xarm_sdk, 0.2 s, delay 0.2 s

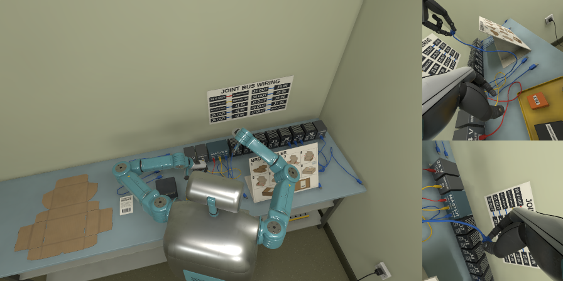R 570 -31 337, 29 -31 -90, 72 69 0, 3, tips 18 33 124, 16 58 126, 7 45 63. L 391 172 193, 0 0 -100, -68 73 0, 15, tips 15 -26 124, 15 -68 125, 6 -43 74. Base. Camera -364 -145 1492, 60 19 -78, 24 -97 -5
right.set_servo_cartesian([570.3, -30.6, 336.8, -179.8, 25.4, 133.7])
right.set_gripper_position(28)
right.move_thumb(17.6, 33.4, 124.2)
right.move_index(15.6, 58.3, 126.1)
right.move_middle(6.6, 44.8, 63.1)
left.set_servo_cartesian([391.4, 171.8, 193.0, -179.9, 0.0, -136.9])
left.set_gripper_position(133)
left.move_thumb(15.4, -25.6, 123.9)
left.move_index(15.5, -67.9, 125.1)
left.move_middle(6.2, -43.4, 74.2)
base.move(0.0, 0.0, 0.0)

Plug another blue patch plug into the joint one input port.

right.set_servo_cartesian([570.3, -30.0, 337.0, -179.8, 25.5, 133.7])
right.set_gripper_position(0)
right.move_thumb(17.7, 51.4, 118.2)
right.move_index(19.6, 38.3, 118.1)
right.move_middle(6.5, 44.3, 63.3)
left.set_servo_cartesian([391.4, 171.9, 193.0, -179.9, 0.0, -136.9])
left.set_gripper_position(131)
left.move_thumb(15.8, -25.0, 123.6)
left.move_index(15.9, -67.4, 124.9)
left.move_middle(6.0, -43.4, 73.6)
